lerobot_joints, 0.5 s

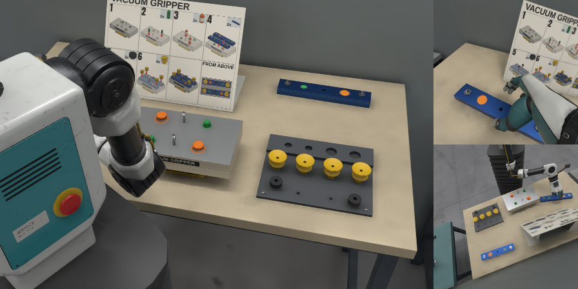R joints 6 16 97 -17 -73 84, 485 -406 71, 37 8 -92, 29 -96 3, 68, tips 15 5 124, 24 88 125, 7 88 125, -10 40 66, -22 39 60. Torso joints 434. Base. Camera -570 155 938, 50 -54 -68, -73 -68 -1
{"j1.pos": 5.8, "j2.pos": 16.3, "j3.pos": 97.0, "j4.pos": -16.8, "j5.pos": -73.2, "j6.pos": 83.8, "grip.pos": 71, "thumb_x.pos": 15.1, "thumb_y.pos": 5.2, "thumb_z.pos": 124.5, "index_x.pos": 23.7, "index_y.pos": 88.1, "index_z.pos": 125.5, "middle_x.pos": 6.6, "middle_y.pos": 88.4, "middle_z.pos": 125.3, "ring_x.pos": -10.0, "ring_y.pos": 40.3, "ring_z.pos": 66.4, "little_x.pos": -21.6, "little_y.pos": 38.9, "little_z.pos": 60.0, "t1.pos": 434.1, "forward.pos": 0.0, "left.pos": 0.0, "turn_left.pos": 0.0}

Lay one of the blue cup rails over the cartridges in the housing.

{"j1.pos": 6.3, "j2.pos": 15.9, "j3.pos": 94.0, "j4.pos": -17.5, "j5.pos": -72.2, "j6.pos": 88.4, "grip.pos": 71, "thumb_x.pos": 15.2, "thumb_y.pos": 4.6, "thumb_z.pos": 124.5, "index_x.pos": 23.7, "index_y.pos": 87.5, "index_z.pos": 125.5, "middle_x.pos": 6.6, "middle_y.pos": 88.6, "middle_z.pos": 125.3, "ring_x.pos": -9.8, "ring_y.pos": 40.3, "ring_z.pos": 66.7, "little_x.pos": -21.4, "little_y.pos": 38.9, "little_z.pos": 60.2, "t1.pos": 434.1, "forward.pos": 0.0, "left.pos": 0.0, "turn_left.pos": 0.0}
